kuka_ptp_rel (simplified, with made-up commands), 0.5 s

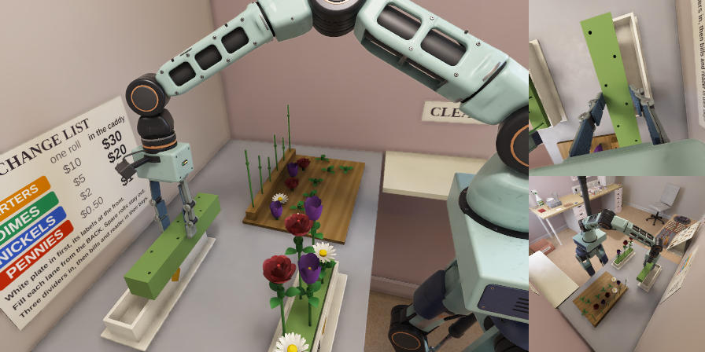R joints 14 56 40 71 -29 63 -66, 639 110 167, -1 12 -99, 100 1 -1, 53. Torso joints 413. Base. Camera 252 527 615, 32 -78 -54, -94 -33 -8

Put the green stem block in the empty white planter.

PTP_REL {A1 -9.30, A2 12.42, A3 -1.94, A4 -23.40, A5 -0.80, A6 8.14, A7 -3.60}
GRIP(45.8)
